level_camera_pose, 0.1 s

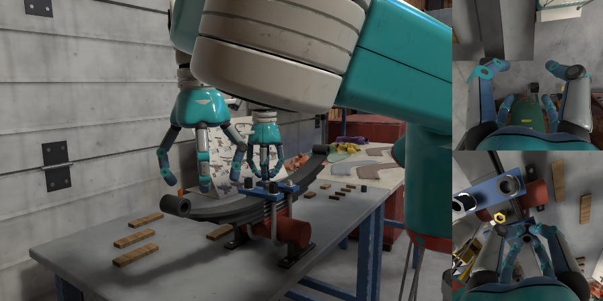R 92 207 839, 1 100 0, 21 0 98, 14, tips 0 -14 122, 12 0 123, 0 14 123, -15 0 123. L -37 125 497, 1 100 0, 99 -1 11, 77, tips 0 45 123, 45 0 123, 0 -45 123, -45 0 123. Base. Camera 381, 0 17 98, 100 3 0
R523552460501600500521500598014t500500500i500500500m500500500r500500500 L491531374501600500599499511077t500500500i500500500m500500500r500500500 B500500500

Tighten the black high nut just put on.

R523552459500600500566500575000t500516491i476500484m500475485r524500485
